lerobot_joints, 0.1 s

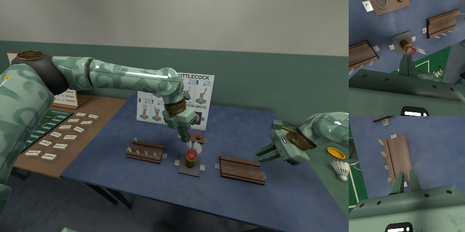R joints 83 67 -83 106 127 -82 -32, 457 -266 935, 0 43 -90, 100 0 0, 16. L joints 111 27 -105 103 138 -77 61, 432 31 1004, -17 -31 -94, -45 -82 35, 0. Torso joints 310. Base. Camera 160 17 1353, 73 15 -66, 20 -98 0
{"right_j1.pos": 83.0, "right_j2.pos": 66.6, "right_j3.pos": -83.3, "right_j4.pos": 106.2, "right_j5.pos": 126.7, "right_j6.pos": -81.7, "right_j7.pos": -31.5, "right_grip.pos": 15, "left_j1.pos": 111.5, "left_j2.pos": 27.0, "left_j3.pos": -104.8, "left_j4.pos": 102.6, "left_j5.pos": 137.5, "left_j6.pos": -77.0, "left_j7.pos": 61.5, "left_grip.pos": 0, "t1.pos": 310.0, "forward.pos": 0.0, "left.pos": 0.0, "turn_left.pos": 0.0}

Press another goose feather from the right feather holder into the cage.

{"right_j1.pos": 82.2, "right_j2.pos": 66.1, "right_j3.pos": -83.5, "right_j4.pos": 105.5, "right_j5.pos": 125.3, "right_j6.pos": -81.1, "right_j7.pos": -32.0, "right_grip.pos": 15, "left_j1.pos": 111.2, "left_j2.pos": 26.8, "left_j3.pos": -104.9, "left_j4.pos": 102.7, "left_j5.pos": 136.9, "left_j6.pos": -76.5, "left_j7.pos": 61.6, "left_grip.pos": 0, "t1.pos": 310.0, "forward.pos": -0.1, "left.pos": 0.1, "turn_left.pos": 0.0}
